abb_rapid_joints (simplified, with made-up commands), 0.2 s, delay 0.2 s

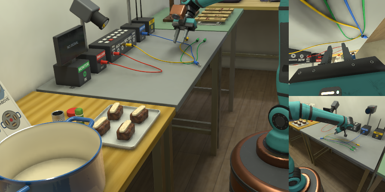R joints 3 0 109 42 88 -118, 600 122 932, -19 68 -71, -96 -29 -2, 30. Camera -570 1464 1439, 67 -62 -41, -70 -71 -6
MoveAbsJ [3.0,0.2,109.4,42.1,88.3,-118.5], v10, fine, tool0;
g_MoveTo 30.2;

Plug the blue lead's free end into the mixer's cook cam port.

MoveAbsJ [-2.4,-1.8,111.9,36.3,96.8,-128.7], v200, fine, tool0;
